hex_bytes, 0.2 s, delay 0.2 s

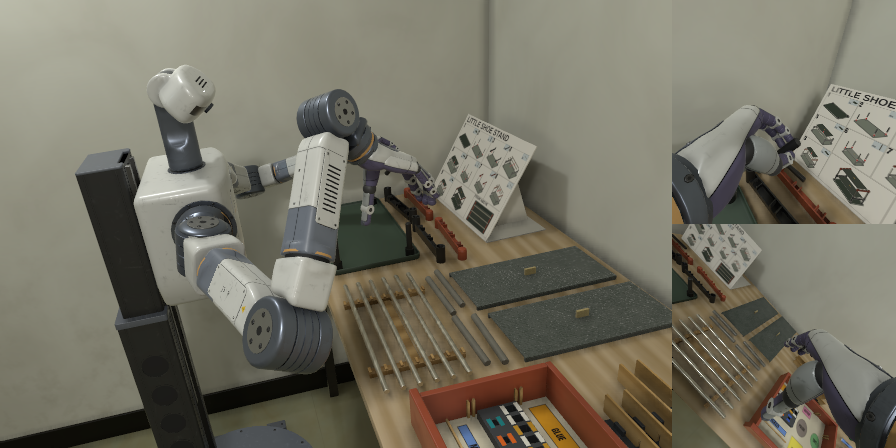R 58 388 875, 5 100 4, 87 -6 48, 96, tips 15 -12 123, 21 106 124, 4 106 125, -13 107 122, -28 104 102. L 131 582 1708, 79 61 9, -14 32 -94, 11, tips 15 -34 124, 24 -60 125, 6 -60 125, -10 -42 56, -22 -42 51. Base. Camera 1572, -5 42 90, 99 11 0

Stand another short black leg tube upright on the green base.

8008008008008008000008008008008008008008008008008008008008008008006917357218929F967EFFF800800800800800800800800800800800800800800800800800800
